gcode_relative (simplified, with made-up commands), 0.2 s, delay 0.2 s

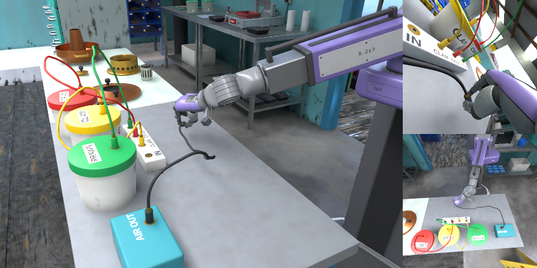R 559 -426 59, -20 -39 -90, 50 -83 25, 0, tips 14 40 122, 16 65 123, 7 33 74, -8 29 64, -17 31 57. Base. Camera 1084 356 521, -53 -70 -47, -80 60 0

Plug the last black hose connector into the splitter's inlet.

G91 G1 X12.1 Y10.4 Z6.8 A2.1 B-6.7 C-3.8 S0.0
